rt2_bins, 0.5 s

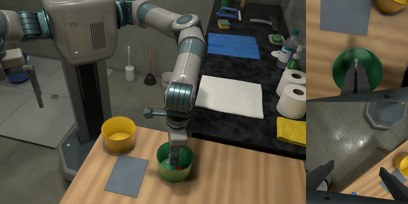R 570 -326 260, 0 0 -100, 0 100 0, 128. L 777 83 57, 1 0 -100, -91 41 -1, 4. Camera 1232 -225 742, -69 35 -63, 43 90 2

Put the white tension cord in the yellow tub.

0 128 128 128 128 128 128 0 128 128 215 128 127 128 255
